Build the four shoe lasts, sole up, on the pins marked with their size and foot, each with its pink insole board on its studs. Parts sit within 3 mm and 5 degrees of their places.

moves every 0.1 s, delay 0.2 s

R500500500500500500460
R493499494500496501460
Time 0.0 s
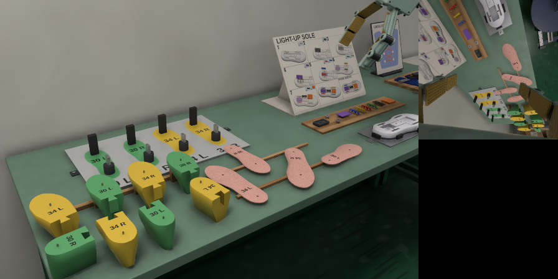C526 R606571527458590513498513401176e661387474

R482499484499490502460
R470498474499484502460
R462497467499479503460
R459496464498477503460
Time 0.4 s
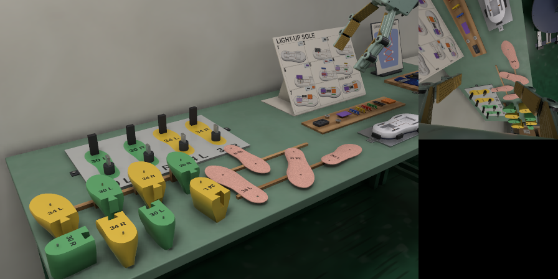C526 R601571523456589508507512401148e659387474

R459497464498476504460
R459497464498475504470
R459496464498474504500
R458496464498474503500
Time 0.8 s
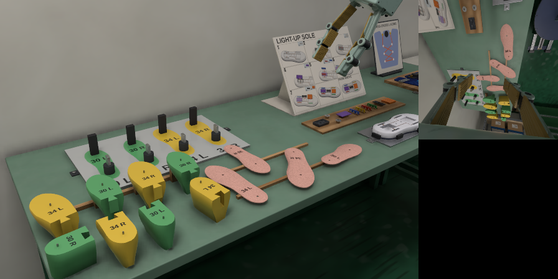C526 R583570508453588492539512409090e651388472

R458497464498474503500
R458497463498474503500
R459497464499473503500
R459496464499473503500
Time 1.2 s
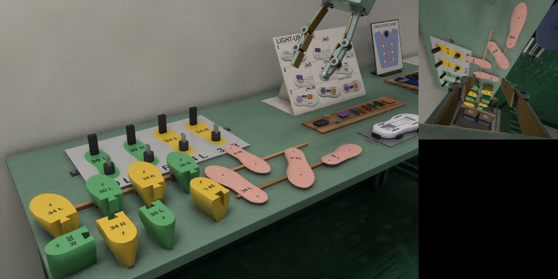C526 R568568495457587476566512426082e640391470

R459496463500473502500
R458497464501472502500
R458497464502472501500
R459497464502473501500
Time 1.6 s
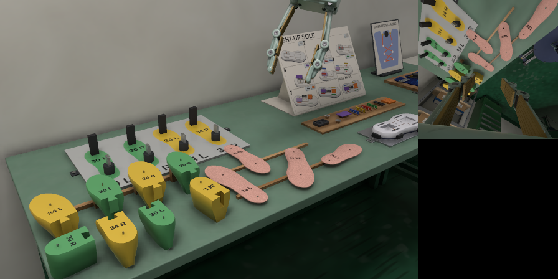C526 R548567478471587460592513462082e625396467

R459497464503474501500
R459497464504474500500
R459497464505474500500
R459497464505474500500
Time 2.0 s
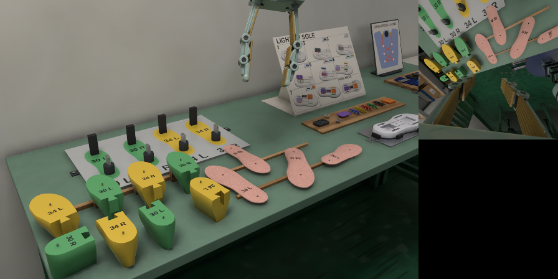C526 R533566465487589456599513497082e609402459

R459497464506475499500
R459498465507476499500
R459498464508477499500
R464498469508480500500
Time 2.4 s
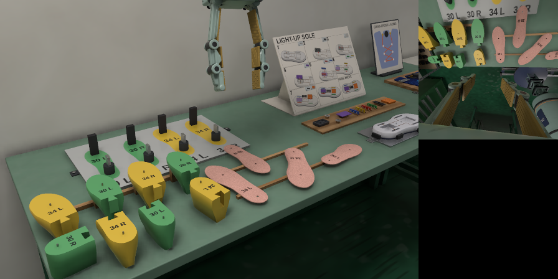C526 R513564449508593465591508541082e593409446

R471498475507484500500
R483499485504491501500
R493500494501497501500
hold
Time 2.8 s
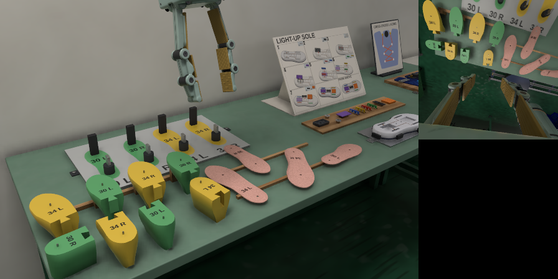C526 R500563438519596478577500564082e579416432

R500500501
hold
R500502500
R500506500e501505500
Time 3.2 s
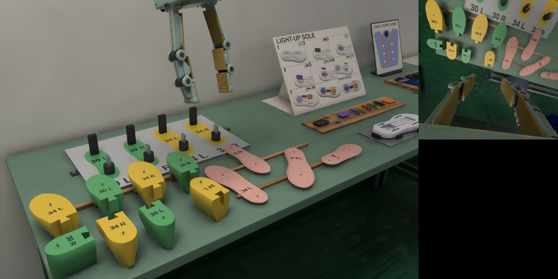C526 R498563436519596479575500566082e578417431

R500512500e501511500
R501517500e501517500
R500522500e500520500
R500527500e498523500
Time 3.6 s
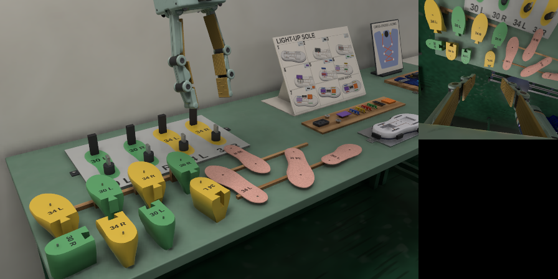C526 R498566436518596479575500566082e578419431

R500525500e499522500
R500521500e501521500
R500520500e501521500
R500522500e500521500
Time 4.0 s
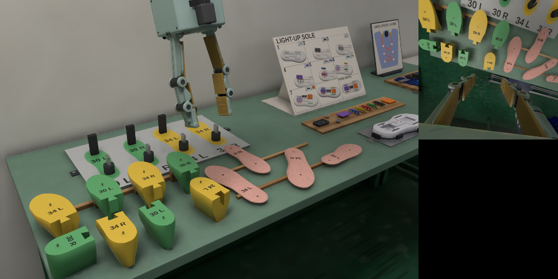C526 R498577436518596479575500566082e578429431

R500521500e500520500
R500519500e501519500
R500520500e501519500
R500520500e501520500
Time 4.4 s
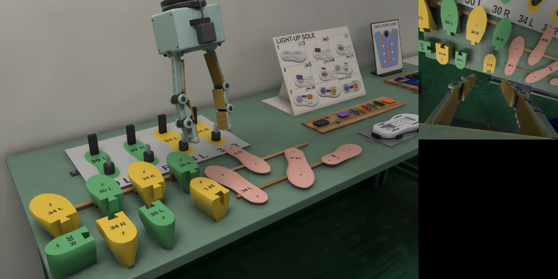C526 R498586436518596479575500566082e578438431

R500520500e501520500
R500520500e501520500
R500521500e500520500
R500520500e500520500
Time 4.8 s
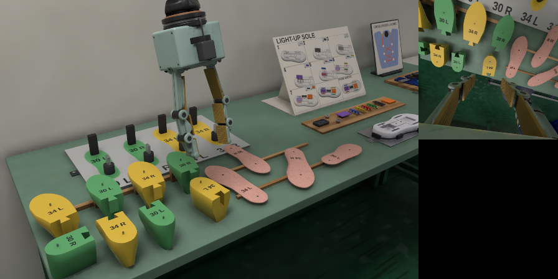C526 R498594436518596479575500566082e578446431

R500520500e501520500
R500520500e501520500
R500520500e501520500
R500519500e501520500
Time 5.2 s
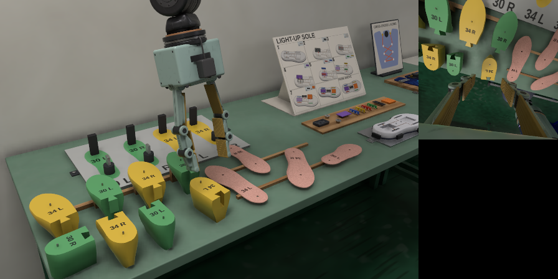C526 R498603436518596479575500566082e578455431

R500516500e502519499
R500510500e503514499
R500504500
hold
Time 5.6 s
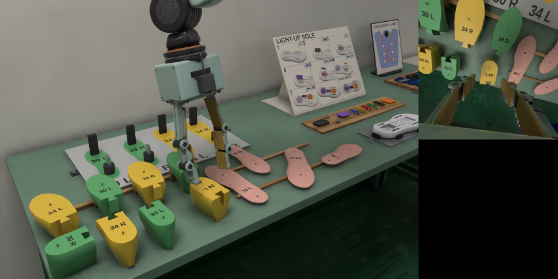C526 R498610436518596479575500566082e578463431

hold
hold
hold
R500511500501499500500
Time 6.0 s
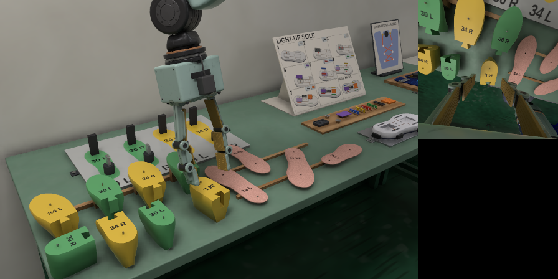C526 R498611436518596479575500566082e579465431

R501521499
R501527499500499500500
R500524500
R499520500500500501500
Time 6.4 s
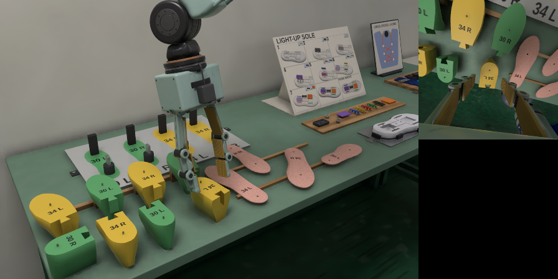C526 R498617436519596480575499566082e577467431

R500516500
R500509500
R500503500
hold
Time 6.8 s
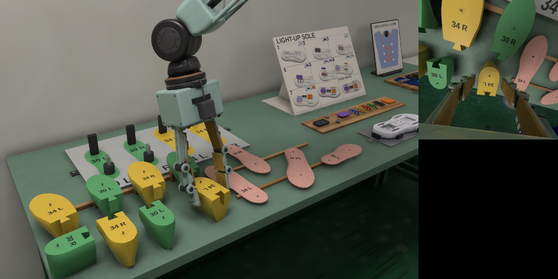C526 R498624436518596480575500567082e574471431

R500499500500500500460
R500500500500500500460
R500500500500500500460
R500500500500500500460
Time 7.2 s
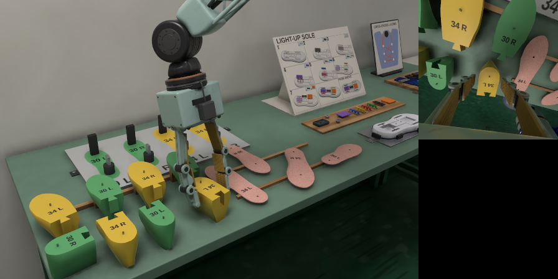C526 R498625436518596480575500567082e573471432

R500500500500500500460
R500500500500500500490
R500500500500500500490
R500500500500500500490
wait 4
R500485500
R500470502500498501500
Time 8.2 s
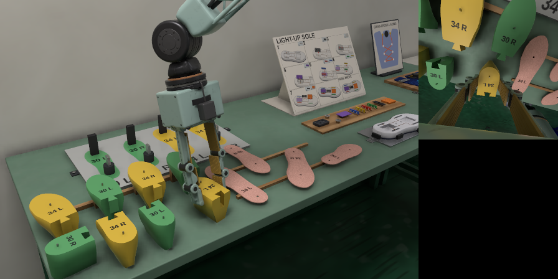C526 R498625436518596480575500567059e573471432

R498458509500491503500
R495459517500483506500
R493467525500475507500
R493478529500470508500
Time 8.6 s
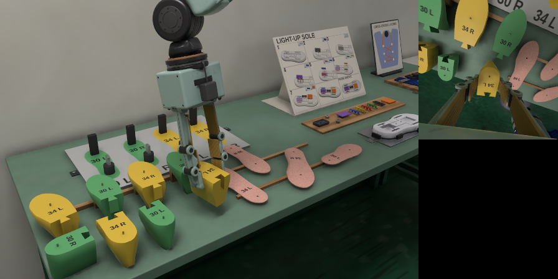C526 R497612438516597481568502573059e578465431

R492489531501468508500
R492493530502469508500
R492496531503468508500
R493498531503468507500
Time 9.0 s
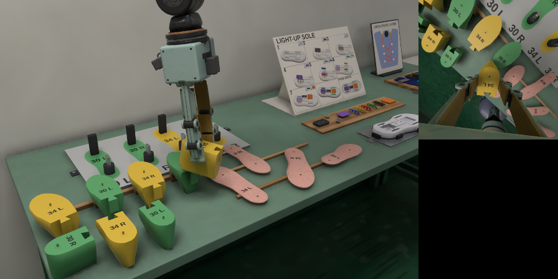C526 R495604451512599487530509595059e583461433

R492499531504468506500
R492499530504468506500
R492499530505468505500
R493499530505468505500
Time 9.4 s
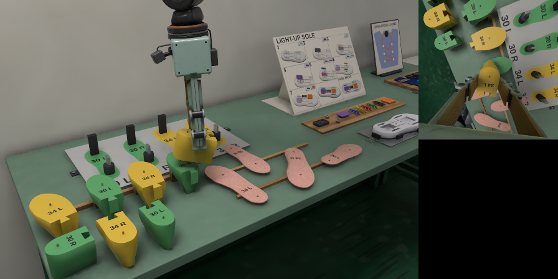C526 R492603462507600494488507599059e585461437

R492499530505467504500
R492499530505467503500
R492500530506468502500
R493500530507468502500
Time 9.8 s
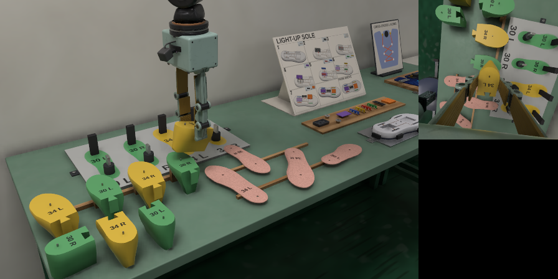C526 R489603477501600503438498578059e585461440

R492499530507468502500
R492499529507468501500
R492499529507468500500
R493500530508468500500
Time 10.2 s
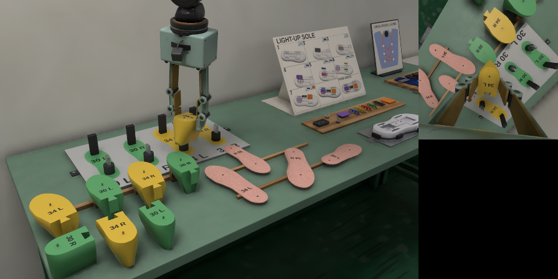C526 R486603488497599509412493546059e586462443

R493500530508468499500
R492501529508468499500
R492502529509469498500
R493503529509470498500
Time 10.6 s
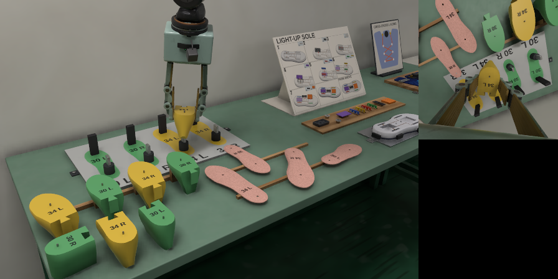C526 R482603502491598517401492493059e586463447

R494506523508475498500
R495509517506482498500
R497507508504491499500
hold
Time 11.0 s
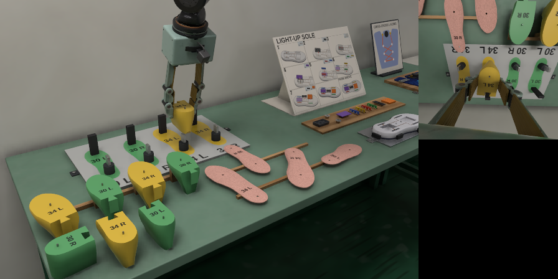C526 R480605513487596523411499454059e585465451

hold
hold
hold
R501501499
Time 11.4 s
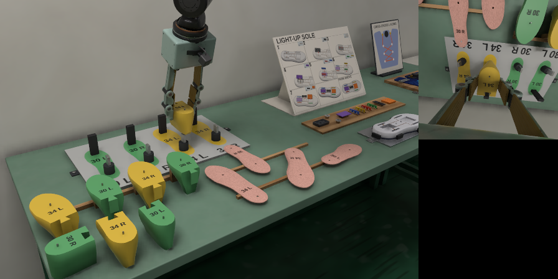C526 R479607515486596525414500450059e584466452

R501503499499500500500
R500504499
R500505499
R500504500
R500504500
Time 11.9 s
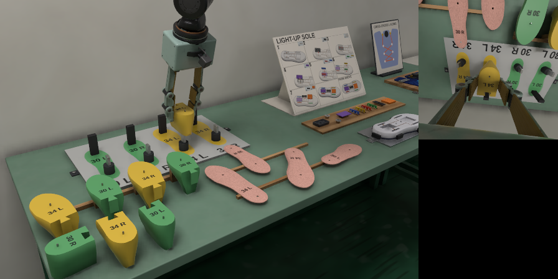C526 R480608514486596524414500450059e584467452

R501504500
R501505500
R501505500
R500505499
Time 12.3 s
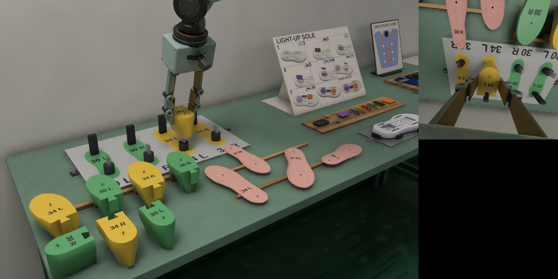C526 R480610514486596524414500450059e583468452

R500505500
R500505500
R500505500
R500504499
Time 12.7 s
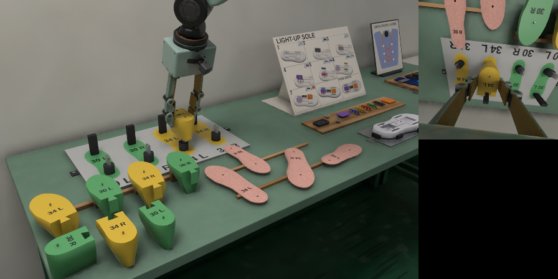C526 R480612514486596524414500450059e583469453

R500504500
R500505500
R500505500
R500504500
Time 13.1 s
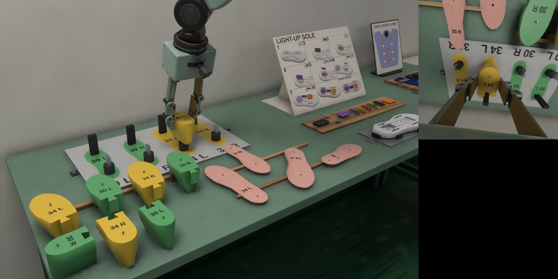C526 R480615514486596524414500450059e582469453

hold
hold
R500499500
hold
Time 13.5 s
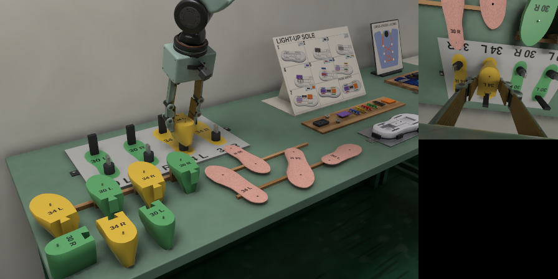C526 R480616514486596524414500450059e581470453

hold
hold
R500500500500500500516
hold
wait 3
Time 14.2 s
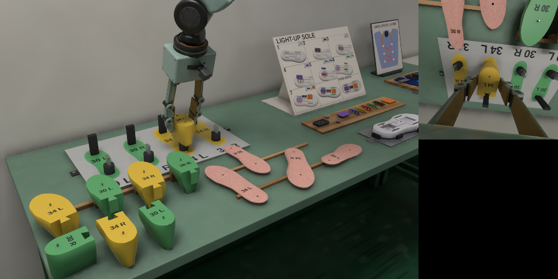C526 R480616514486596524414500450064e581470453

hold
R500485499
R500470497500502501491
R500463489499509502500
R499472480498517504500
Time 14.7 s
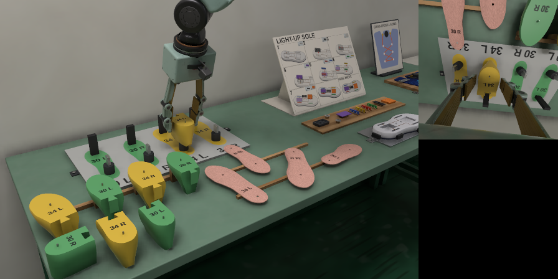C526 R480616514486596524414500450076e582469453

R498485470498524505500
R498494465498529506500
R497501463497531507500
R498502463497531508500
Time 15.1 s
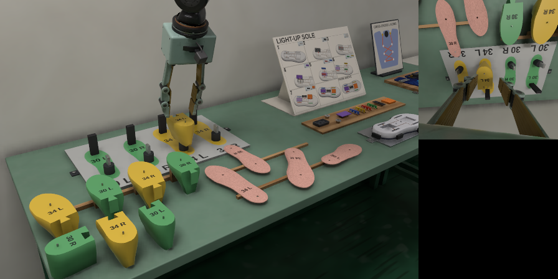C526 R479602506486596525405494470067e586463447

R498502463497530508500
R498503463497530508500
R498503464496530509500
R498502464496529509500
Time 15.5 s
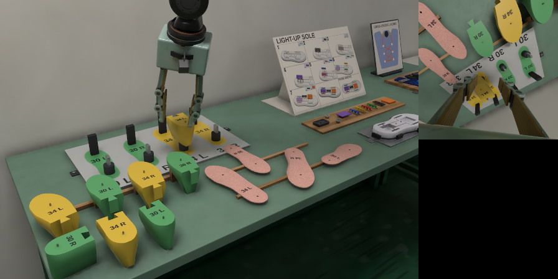C526 R478603491486595528403482515067e585460437

R498503464496529509500
R498503463497529510500
R498503463496529510500
R498503463496529510500
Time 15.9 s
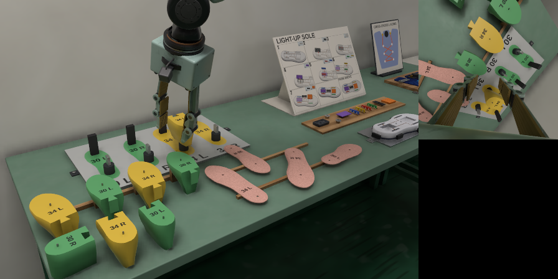C526 R477604475486594530422471555067e585459428

R497503464496529511500
R498503463496529511500
R499502464495529511500
R498503463495528512500
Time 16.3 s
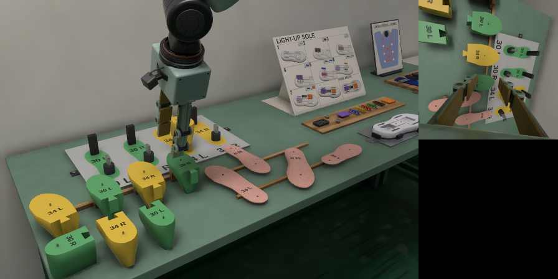C526 R476605460484593532458464583067e584457419

R498503463495528512500
R498503463494528512500
R497502464494528513500
R498502464494528513500
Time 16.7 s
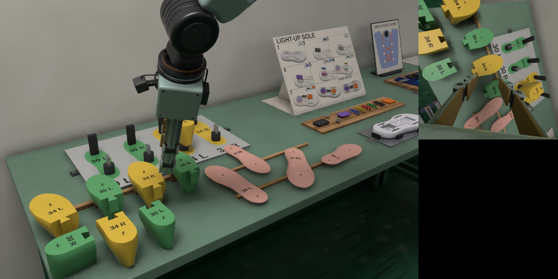C526 R475606444482592534503466594067e584457410

R498503463494527513500
R498505464493527513500
R498505464492527513500
R498507466492526513500
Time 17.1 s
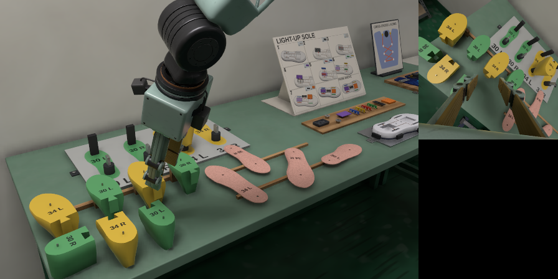C526 R473607429478591536546477586067e584457401

R498509472494520511500
R499511480495514508500
R500507489497508504500
hold
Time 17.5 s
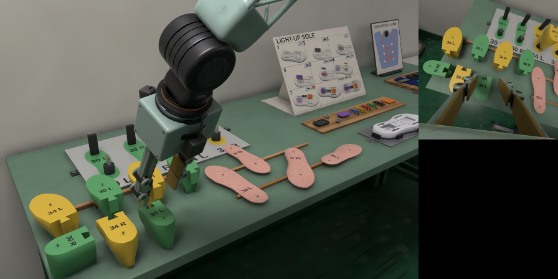C526 R472610415475590536577496564067e583458393

R500500500
hold
R500502500499499500496
R499509501
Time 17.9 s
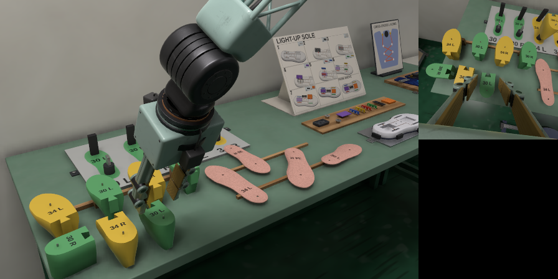C526 R472612412474590536581500558067e583458391

R499517502500500499500
R499523502
R500523501
R501520500
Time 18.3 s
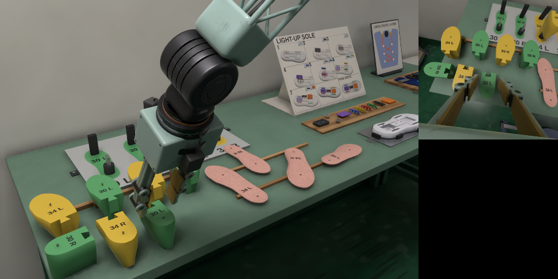C526 R472616412474590535581500559063e581460391

R500515499
R500506500
R500503500
hold
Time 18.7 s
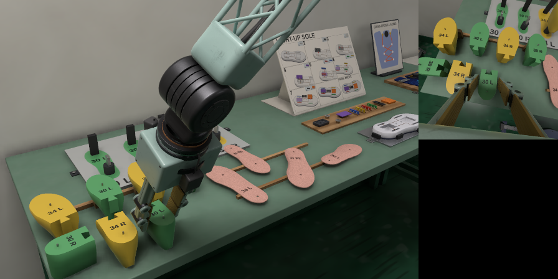C526 R472624412475590536581500559063e576464391

R500500500500500500460
R500500500500500500460
R500500500500500500460
R500500500500500500490
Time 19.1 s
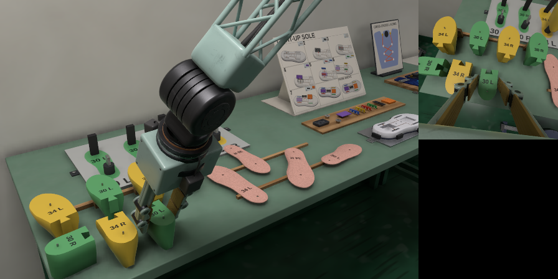C526 R472625412475590536581500559061e576465391

R500500500500500500490
R500500500500500500490
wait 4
R500484500
R498468502
R494456511
